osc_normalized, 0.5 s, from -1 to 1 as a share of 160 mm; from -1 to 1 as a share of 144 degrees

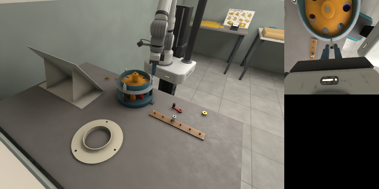R 403 126 195, 0 -1 -100, -91 -42 0, 16. Base. Camera 993 458 578, -64 -44 -63, -59 80 5

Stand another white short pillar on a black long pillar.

[0.006, -0.003, -0.068, 0.003, -0.001, 0.000, 1.00, 0.000, 0.000, 0.000]
